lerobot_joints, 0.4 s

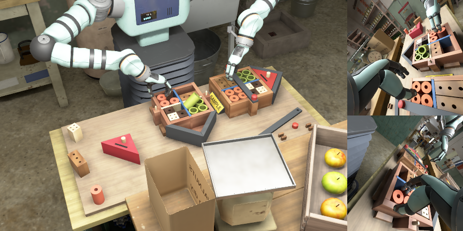R joints 72 71 -80 131 85 -43 16, 366 -108 109, 0 2 -100, 27 96 1, 39, tips 13 13 105, 20 66 105, 5 65 106. L joints 90 78 -87 122 95 -44 28, 456 161 179, 0 -1 -100, -63 78 0, 39, tips 13 -13 105, 20 -65 105, 5 -65 105. Torso joints 249. Base. Camera 1480 -457 1107, -68 25 -69, 38 93 -4
{"right_j1.pos": 72.2, "right_j2.pos": 70.8, "right_j3.pos": -80.0, "right_j4.pos": 130.7, "right_j5.pos": 85.2, "right_j6.pos": -43.4, "right_j7.pos": 15.7, "right_grip.pos": 49, "right_thumb_x.pos": 12.5, "right_thumb_y.pos": 13.5, "right_thumb_z.pos": 104.5, "right_index_x.pos": 20.2, "right_index_y.pos": 65.5, "right_index_z.pos": 105.5, "right_middle_x.pos": 5.3, "right_middle_y.pos": 65.5, "right_middle_z.pos": 105.5, "left_j1.pos": 89.6, "left_j2.pos": 78.4, "left_j3.pos": -87.2, "left_j4.pos": 122.0, "left_j5.pos": 94.7, "left_j6.pos": -43.6, "left_j7.pos": 27.9, "left_grip.pos": 49, "left_thumb_x.pos": 12.7, "left_thumb_y.pos": -13.0, "left_thumb_z.pos": 104.5, "left_index_x.pos": 20.3, "left_index_y.pos": -64.7, "left_index_z.pos": 105.5, "left_middle_x.pos": 5.2, "left_middle_y.pos": -65.2, "left_middle_z.pos": 105.2, "t1.pos": 249.0, "forward.pos": 0.0, "left.pos": 0.0, "turn_left.pos": 0.0}

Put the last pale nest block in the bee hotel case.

{"right_j1.pos": 68.0, "right_j2.pos": 87.3, "right_j3.pos": -78.5, "right_j4.pos": 134.2, "right_j5.pos": 87.9, "right_j6.pos": -37.6, "right_j7.pos": 12.2, "right_grip.pos": 57, "right_thumb_x.pos": 13.1, "right_thumb_y.pos": 10.2, "right_thumb_z.pos": 104.5, "right_index_x.pos": 20.2, "right_index_y.pos": 68.3, "right_index_z.pos": 105.5, "right_middle_x.pos": 5.3, "right_middle_y.pos": 68.7, "right_middle_z.pos": 105.5, "left_j1.pos": 89.6, "left_j2.pos": 78.5, "left_j3.pos": -87.2, "left_j4.pos": 122.0, "left_j5.pos": 94.7, "left_j6.pos": -43.5, "left_j7.pos": 27.9, "left_grip.pos": 48, "left_thumb_x.pos": 12.4, "left_thumb_y.pos": -12.5, "left_thumb_z.pos": 104.5, "left_index_x.pos": 20.3, "left_index_y.pos": -64.4, "left_index_z.pos": 105.5, "left_middle_x.pos": 5.2, "left_middle_y.pos": -65.3, "left_middle_z.pos": 105.2, "t1.pos": 249.0, "forward.pos": 0.1, "left.pos": -0.1, "turn_left.pos": 0.0}
